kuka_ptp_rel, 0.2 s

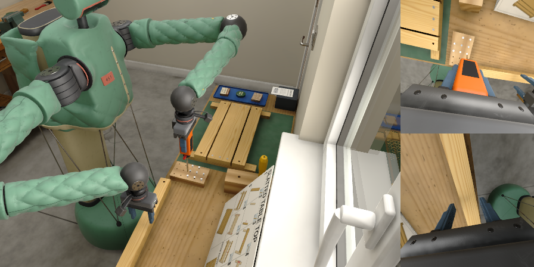R joints 102 90 -115 132 -99 80 -50, 502 -483 79, 0 0 -100, -100 -5 0, 57. L joints 100 9 -96 109 96 -83 100, 568 -213 206, 2 0 -100, 0 -100 0, 42. Torso joints 601. Base. Camera 903 -1049 1009, -24 73 -64, 95 32 0

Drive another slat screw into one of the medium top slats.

L: PTP_REL {A1 -0.04, A2 0.04, A3 -0.04, A4 0.05, A5 -0.06, A6 0.03, A7 0.01}
L: GRIP(32.1)
